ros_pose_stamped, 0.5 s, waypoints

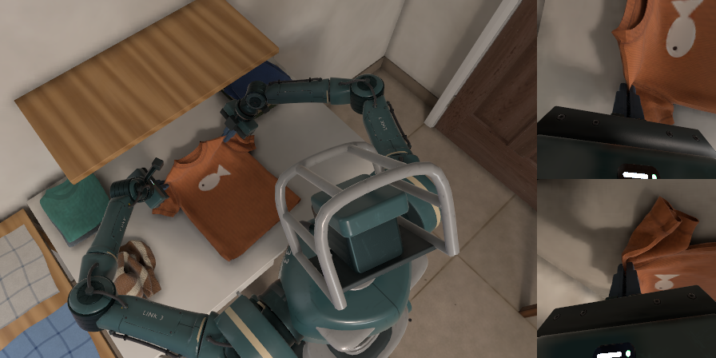R 583 -123 818, 23 46 -86, -97 0 -26, 3. L 579 124 815, 23 -46 -86, -97 0 -26, 2. Base. Camera 4 227 1891, 32 -30 -90, -67 -74 1
right_pose: {position: {x: 0.5827, y: -0.1235, z: 0.8175}, orientation: {x: -0.705, y: 0.658, z: 0.076, w: 0.256}}
right_gripper: {position: 0.0025}
left_pose: {position: {x: 0.5791, y: 0.1241, z: 0.8150}, orientation: {x: 0.660, y: -0.702, z: 0.256, w: 0.078}}
left_gripper: {position: 0.0025}
base: {forward: 0.0000, left: 0.0000, turn_left: 0.000}

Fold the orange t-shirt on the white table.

right_pose: {position: {x: 0.5903, y: -0.1249, z: 0.8124}, orientation: {x: -0.699, y: 0.663, z: 0.112, w: 0.244}}
right_gripper: {position: 0.0290}
left_pose: {position: {x: 0.5871, y: 0.1264, z: 0.8095}, orientation: {x: 0.667, y: -0.695, z: 0.242, w: 0.114}}
left_gripper: {position: 0.0294}
